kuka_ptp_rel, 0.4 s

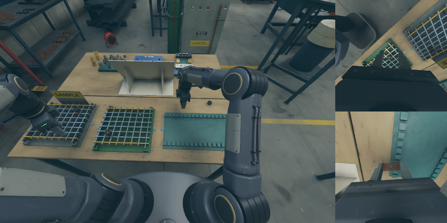R joints -14 56 2 70 -24 62 -72, 576 -76 100, 0 0 -100, -98 -17 0, 47. L joints 62 -6 25 106 -14 68 -78, 290 444 257, 0 0 -100, 71 70 0, 41. Torso joints 522. Base. Camera 47 3 723, 60 2 -80, 3 -100 0

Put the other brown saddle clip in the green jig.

R: PTP_REL {A1 -8.98, A2 5.01, A3 0.14, A4 -3.75, A5 1.54, A6 1.56, A7 11.92}
R: GRIP(36.7)
